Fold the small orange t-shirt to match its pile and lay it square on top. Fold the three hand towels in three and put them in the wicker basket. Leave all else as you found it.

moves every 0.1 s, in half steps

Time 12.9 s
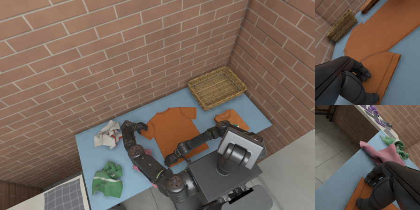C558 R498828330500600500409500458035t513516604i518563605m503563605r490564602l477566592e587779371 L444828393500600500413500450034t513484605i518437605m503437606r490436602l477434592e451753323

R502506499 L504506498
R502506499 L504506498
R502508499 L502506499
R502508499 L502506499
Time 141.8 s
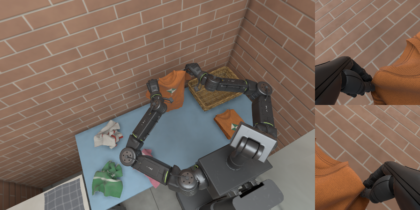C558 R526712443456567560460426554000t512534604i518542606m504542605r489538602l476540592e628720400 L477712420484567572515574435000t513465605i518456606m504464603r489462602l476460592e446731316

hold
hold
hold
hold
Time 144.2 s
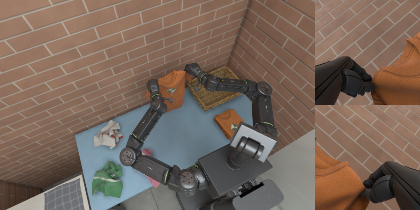C558 R526712443456567560460426554000t512534604i518542606m504542605r489538602l476540592e628720400 L477712420484567572515574435000t513465605i518455606m504464603r489462602l476460592e446731316

hold
hold
hold
hold
hold
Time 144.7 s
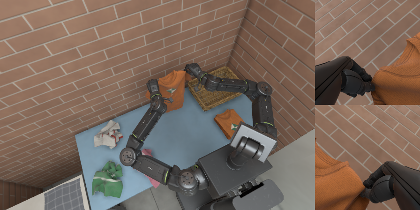C558 R526712443456567560460426554000t512534604i518542606m504542605r489538602l476540592e628720400 L477712420484567572515574435000t513465605i518455606m504464603r489462602l476460592e446731316

hold
hold
hold
hold
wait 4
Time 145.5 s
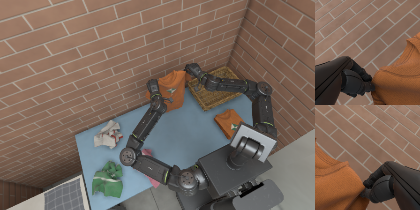C558 R526712443456567560460426554000t512534604i518543606m504542605r489538602l476540592e628720400 L477712420484567572515574435000t513465605i518455606m504464603r489462602l476460592e446731316

hold
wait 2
R495500513504498503500 L495502513505500502500
R488502532507498506500 L486502531508500503500
R477502555511500508500 L475504554512500503500
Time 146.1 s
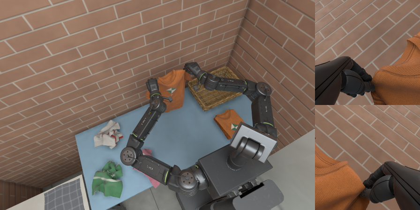C558 R524712446454565561461424552000t512534604i518543606m504542605r489538602l476540592e628721401 L475712423483565574514576437000t513465605i518455606m504464603r489462602l476460592e447731317

R471504571513500509500 L467506571515500504500
R468506577514500511500 L463506577518500505500
R468508577514500511500e455518508 L462508575518500505500e528514540
R469520574513500509500 L463518572517500503500e530516541
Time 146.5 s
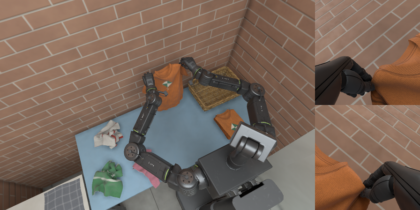C558 R519713460451558565465418546000t512534604i518542606m504542605r489538602l476540592e621725402 L469712437482558580512582444000t513464605i519455606m504463603r489462602l476460592e451734323

R471532569512500507500 L465534567514500502500e531522538
R480548547 L477548544
R493558519 L490558516503498501500
R511558477496500497500 L510558475496498500500
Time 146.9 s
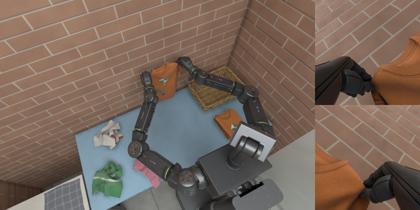C558 R515720468450554567467416543000t512534604i518542606m504542605r489538602l476540592e615730402 L465720444482554582512584447000t513464605i519455606m504463603r489462602l476460592e455739327

R526556443491500495500 L525556446490500498500
R536554426487500491500 L536554426486500498500
R538556420486500489500e549506492 L538556420482500495500e475512452
R535558424485500487500e545500492 L535558424480502496500e476506454
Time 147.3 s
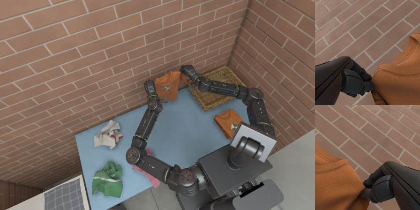C558 R521730456453561564463421549000t512534604i518543606m504542605r489538602l476540592e623734400 L470730432482561577513579441000t513464605i519455606m504463603r489462602l476460592e451744319

R533560429483498488500 L533560429480502494500e478502457
R532560432482496486500 L532560432478504495500
R530560433482496486500 L533560434478504495500
R530560433482496486500 L531560435478504495500
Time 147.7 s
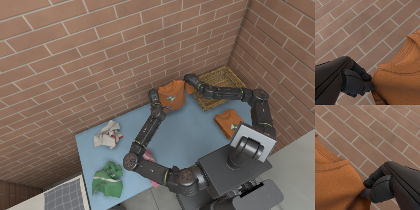C558 R526740444456570557457428555000t512534604i518543606m504542605r489538602l476540592e630735399 L476740421486570570514571432000t513464605i519455606m504463603r489462602l476460592e448745312

R530562433482496486500 L531560435478504495500
R531562435482496486500 L531564435479504497500
R531564435482496486500e531500490 L529564435479504497500
R529564435482496486500 L529566435479506497500
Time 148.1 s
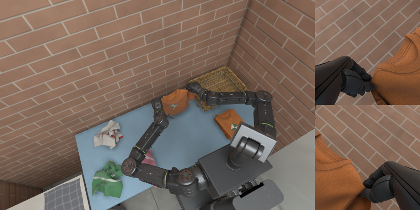C558 R531751433461578549451438561000t512534604i518543606m504542605r489538602l476540592e636737397 L481750410489578562514563423000t513464605i519455606m504463603r489462602l476460592e446747305

R530564437485496487500 L529566435480506496500
R530566437485494487500 L530566437480506496500e491500467
R530566437485494487500 L528566438480504496500
R528566438485494487500 L528566438481504498500
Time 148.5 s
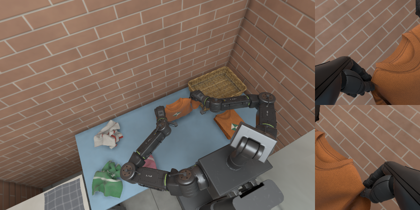C558 R536762422465585540445447564000t512534604i518543606m504542605r489538602l476540592e640739394 L486762399492584553513554417000t513464605i519455606m504463603r489462602l476460592e444748299

R528566438486494489500 L528566438481506498500
R528566438488494488500 L529566440483506497500
R528568438488494488500 L528566438483506497500
R529568440488494488500e516510488 L528568438484506499500
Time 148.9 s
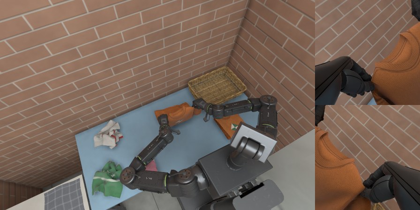C558 R541773412470589533439455566000t512534604i518543606m504542605r489538602l476540592e644742392 L490773389495589545511545411000t513464605i519455606m504464603r489462602l476460592e444750293

R528566438489494490500 L528568438484506499500
R528566438489492490500 L529568440484508499500
R529568440489492490500 L529566440484508499500
R529566440490492489500 L529568440486508498500
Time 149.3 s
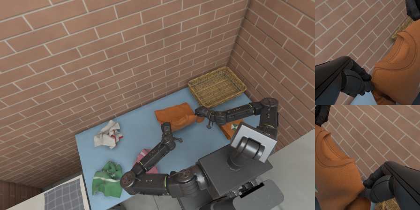C558 R546784401474593526434463566000t512534604i518543606m504542605r489538602l476540592e647745389 L495785378497593537507537407000t513464605i519455606m504464603r489462602l476460592e444752287

R527568441490492489500 L529566440487508500500
R526562443491492491500 L526564443487508500500e500504476
R525558449492492493500 L523558450489508501500
R520548458495494494500 L520548458491506500500
